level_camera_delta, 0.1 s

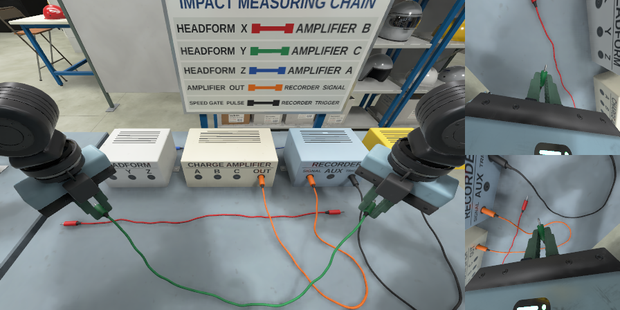R 273 332 198, -1 100 1, 66 1 -75, 11. L -263 335 197, 0 100 0, 57 0 82, 11. Base. Head 0 44. Camera 468, 0 69 73, 100 0 0

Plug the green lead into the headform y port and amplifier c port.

R486502505500494500489 L496502505500507500489 B500500500
